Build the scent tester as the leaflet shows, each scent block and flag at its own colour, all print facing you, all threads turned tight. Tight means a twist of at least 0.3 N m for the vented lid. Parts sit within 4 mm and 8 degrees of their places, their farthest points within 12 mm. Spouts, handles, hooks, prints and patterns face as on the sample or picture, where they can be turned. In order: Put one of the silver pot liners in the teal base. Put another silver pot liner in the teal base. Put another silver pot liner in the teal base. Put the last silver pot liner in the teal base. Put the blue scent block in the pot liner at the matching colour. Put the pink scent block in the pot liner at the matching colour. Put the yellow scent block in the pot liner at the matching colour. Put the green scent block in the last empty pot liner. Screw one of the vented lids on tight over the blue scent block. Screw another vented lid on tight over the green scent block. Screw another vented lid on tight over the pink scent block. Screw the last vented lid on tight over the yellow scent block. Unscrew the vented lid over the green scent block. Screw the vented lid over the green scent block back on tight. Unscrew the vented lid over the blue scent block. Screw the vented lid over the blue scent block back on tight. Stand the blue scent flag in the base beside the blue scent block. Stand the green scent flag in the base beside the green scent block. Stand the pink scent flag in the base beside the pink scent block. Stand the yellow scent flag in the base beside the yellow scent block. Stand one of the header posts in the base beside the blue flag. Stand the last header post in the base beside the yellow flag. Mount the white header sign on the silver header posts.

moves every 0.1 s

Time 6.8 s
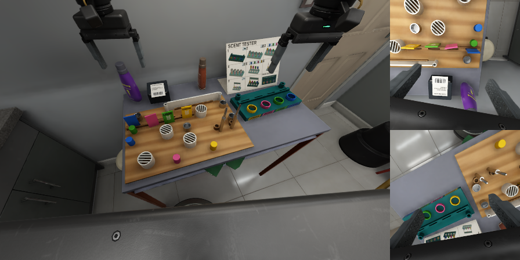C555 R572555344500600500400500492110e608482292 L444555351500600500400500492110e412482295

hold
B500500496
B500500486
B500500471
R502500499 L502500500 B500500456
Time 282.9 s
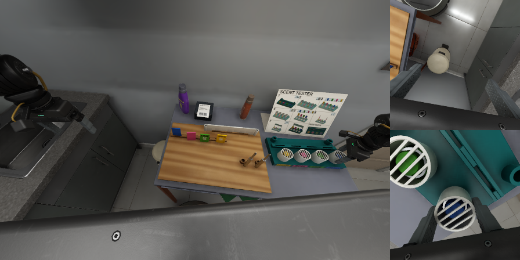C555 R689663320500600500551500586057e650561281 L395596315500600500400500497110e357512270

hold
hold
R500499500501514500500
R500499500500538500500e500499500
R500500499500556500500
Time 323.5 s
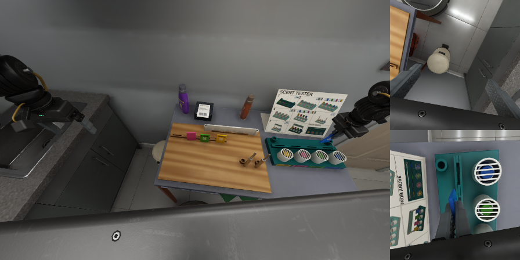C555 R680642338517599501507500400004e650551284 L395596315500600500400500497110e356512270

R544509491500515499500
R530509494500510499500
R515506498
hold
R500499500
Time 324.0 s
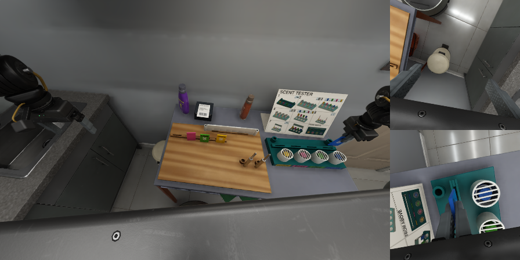C555 R691645336518598499495500400004e647555289 L395596315500600500400500497110e356512270

hold
hold
R500507500
R500513500500501501500
R500517500
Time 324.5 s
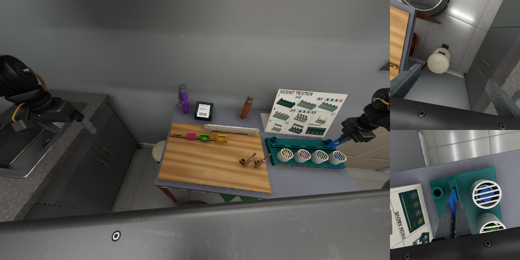C555 R691649336517599499494500400004e646556290 L395596315500600500400500497110e357512270

R500515500
R500514499
R499513500
R499513500
R500513500
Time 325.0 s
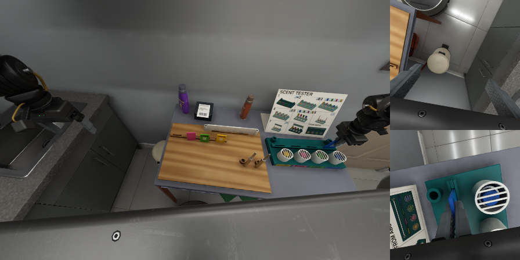C555 R691656336517599499494500400004e644561292 L395596315500600500400500497110e356512270

R500508500
hold
hold
hold
R500501500500500500516
hold
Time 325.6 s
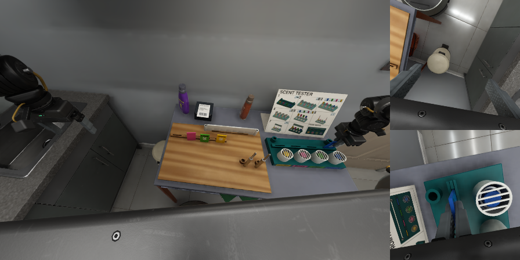C555 R691657336517598499494500400004e644562293 L395596315500600500400500497110e357512271

hold
hold
hold
hold
R500493499
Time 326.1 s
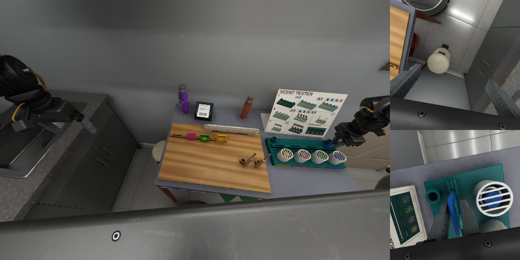C555 R691657336517598499494500400020e643562293 L395596315500600500400500497110e356512270

R500481500
R499471500
R497467499
R488469500500500501503
R476472502
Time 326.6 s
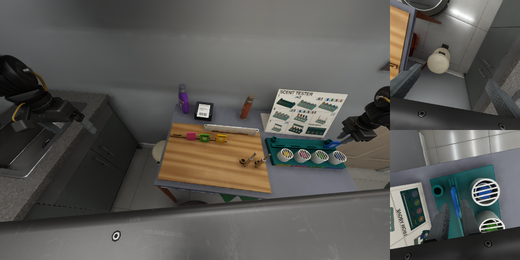C555 R689645336517599499494500400020e647554288 L395596315500600500400500497110e356512270

R463478503
R452484503500500501500e507487486 Le500501500
R445489504
R443493504499500502500
R442496505
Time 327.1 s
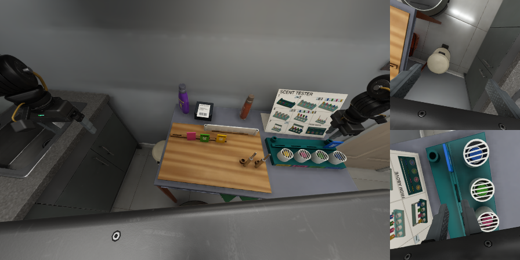C555 R665636338516599499494500400023e651548282 L395596315500600500400500497110e357512271

R440498505500501502500
R440500504500501503500e494495512 Le500500500
R441500504e491492517
R441500504500500504500e489492519
R440501504500501504500e487492522
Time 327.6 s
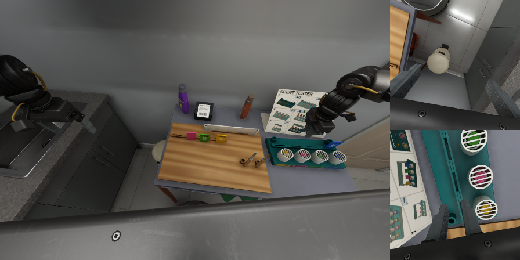C555 R636635340513599500493501400023e647546288 L395596315500600500400500497110e356512270

R441502504500501505500e486493523
R441503505500501504500e483497526
R442505504500500504500e482500526
R441506505500500504500e478501529
R443505505
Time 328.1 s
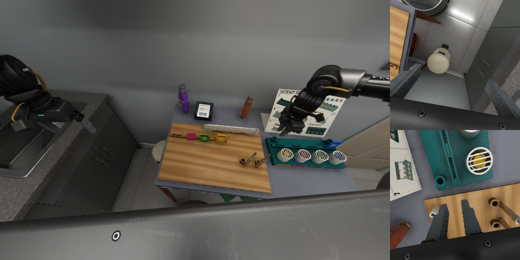C555 R606637342506600500492501400023e638544301 L395596315500600500400500497110e356512270

R443507505500501502500
R442507505500500502500
R442507505500500502500
R442508505500500502500
R443507505e460504530
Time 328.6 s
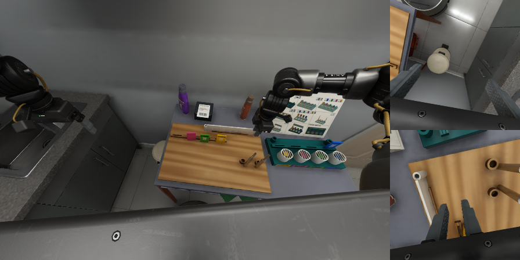C555 R576641345503600500492501400023e622548318 L395596315500600500400500497110e356512271

R443507505500500501500e457505529
R444507505500500501500e456506527
R443508505500500502500e455508523
R443508505
R443508505
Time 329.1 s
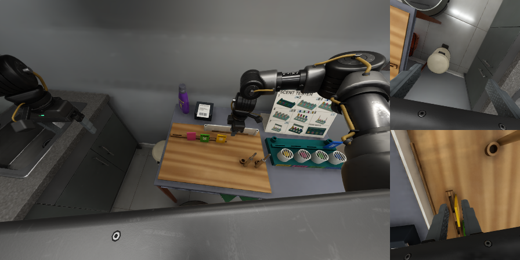C555 R547645348501600500491500400023e599551330 L395596315500600500400500497110e357512270

R443509505500500501500
R444509505
R444509505
R453509504e455506505
R464509503
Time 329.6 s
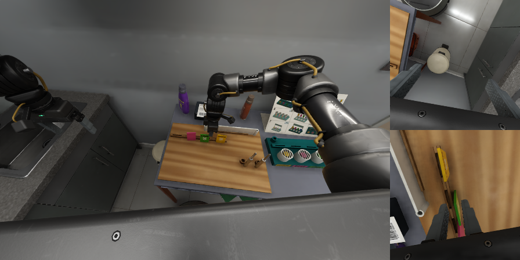C555 R520650350501600500491500400023e573556336 L395596315500600500400500497110e357512270

R479506502501501501500
R492503500
R499500500500500501500
hold
R501500500
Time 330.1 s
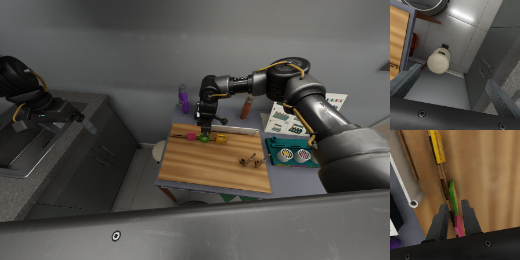C555 R514652350500600500491500400023e567558336 L395596315500600500400500497110e356512271

hold
hold
R500512501
R501523501500501500500
R501528500
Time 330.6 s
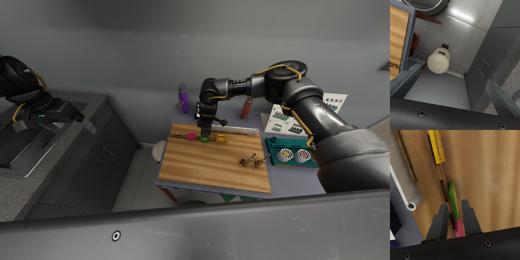C555 R514656351500600500491500400023e567561336 L395596315500600500400500497110e357512271

R501523501
R500514500
hold
hold
R500499500500500500477
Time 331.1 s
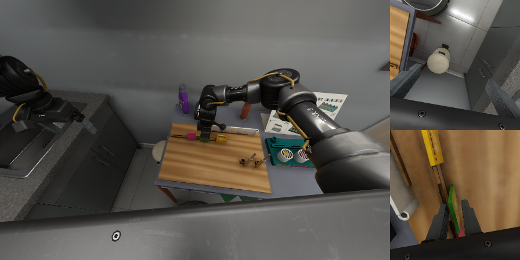C555 R514663351500600500490500400023e566565335 L395596315500600500400500497110e357512271

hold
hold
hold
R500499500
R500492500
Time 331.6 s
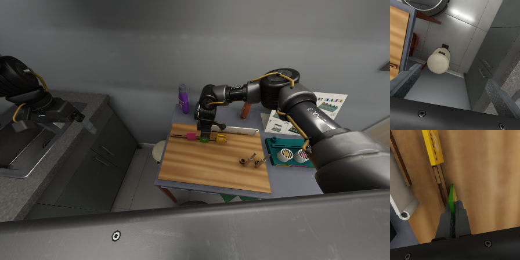C555 R514663351500600500490500400004e566565335 L395596315500600500400500497110e357512270

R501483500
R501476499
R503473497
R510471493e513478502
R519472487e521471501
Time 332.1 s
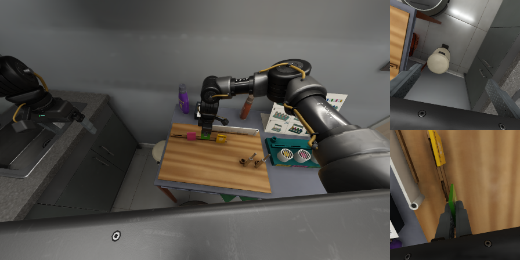C555 R516651350500600500490500400005e570558336 L395597315500600500400500497110e357512270

R534476480e534469499
R546481475
R554486475500499500500
R557491478
R559493483
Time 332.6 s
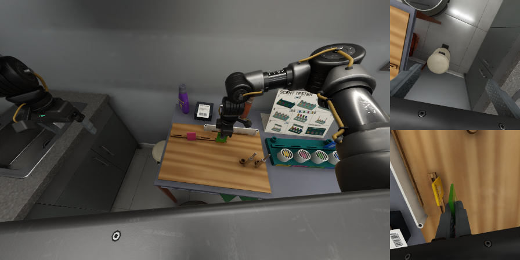C555 R538642339500600501491501400004e593548332 L395597315500600500400500497110e356512271

R558493487e555492477
R559493491e555492473
R559494494499499499500e554494470
R560495497e551494467
R561497498e548495464
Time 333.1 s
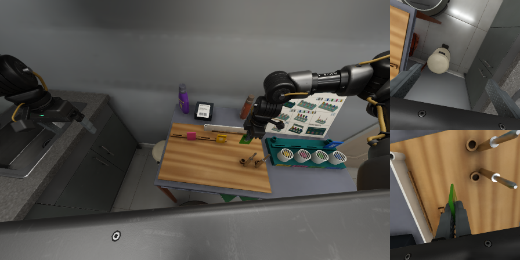C555 R568638335500600500492500400004e621544318 L395596315500600500400500497110e357512270

R560496501500500500500
R560497502
R560497503
R560498503
R559499503500499499500
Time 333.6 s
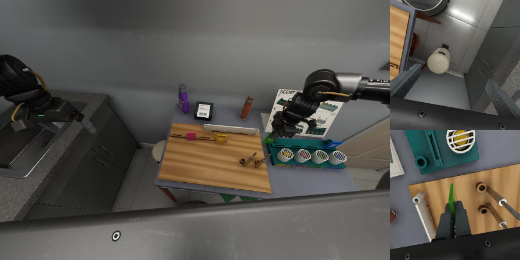C555 R599637335500600500492500400004e640544299 L395596315500600500400500497110e356512270

R560501503e521501469
R560502503e519500471
R560503503e515502475
R561504503501499500500
R560506502
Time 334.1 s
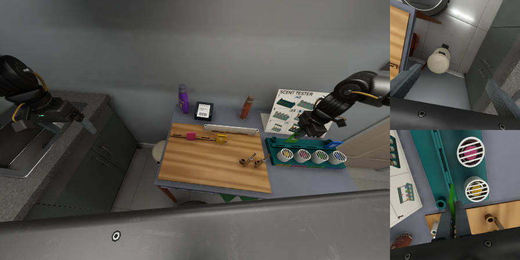C555 R630638337499600500493500400004e649545285 L395596315500600500400500497110e356512270

R560507501
R560508501500500499500
R558510501
R554511501
R543512501
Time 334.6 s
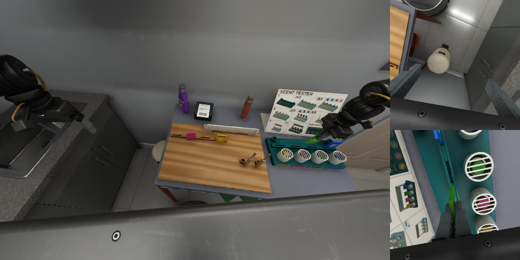C555 R660643337499600500494500400004e650549282 L395596315500600500400500497110e356512270

R530510501500499499500
R515506500
hold
hold
hold
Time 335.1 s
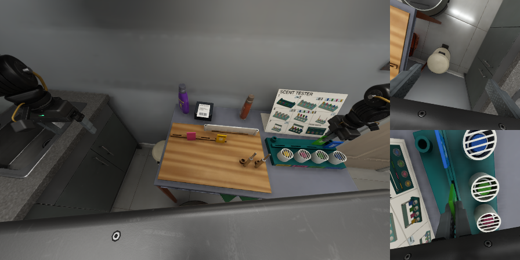C555 R668645337500600500495500400004e649550285 L395596315500600500400500497110e356512270

hold
R499507500
R499513500
R499517500
R500516501
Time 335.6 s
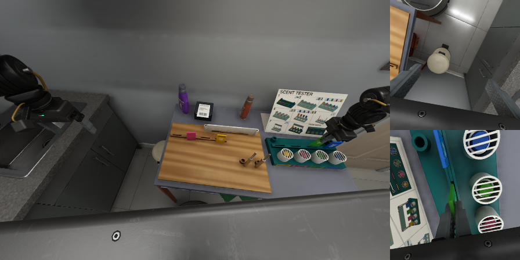C555 R667650337500600500495500400004e649552286 L395596315500600500400500497110e356512270

R500514500
R500513500
R499513500
R499513500
R500508500
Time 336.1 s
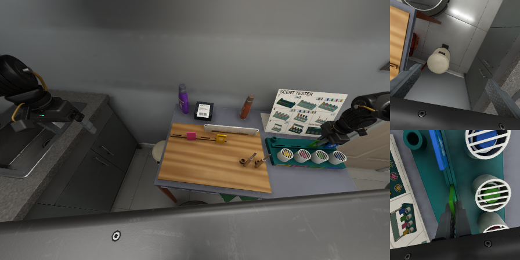C555 R667657337500600500495500400004e647556288 L395596315500600500400500497110e356512270

hold
hold
R500502500500500500516
hold
hold
